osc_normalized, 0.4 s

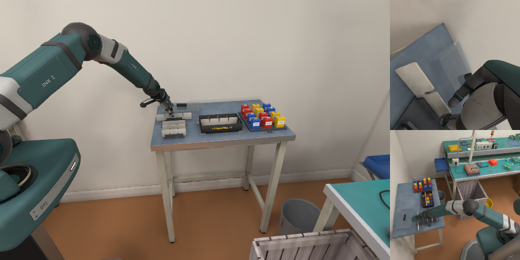R 397 656 41, 39 6 -92, 3 100 8, 5, tips 15 32 124, 15 62 125, 7 43 74. Base. Camera 475 -346 497, 4 87 -49, 100 -6 -3

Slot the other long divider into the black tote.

[-0.002, -0.003, -0.039, 0.000, 0.000, 0.000, 0.92, 0.000, 0.015, -0.001, -0.001, -0.011, 0.001, 0.000, 0.000, 0.000, 0.000, 0.000, 0.000]
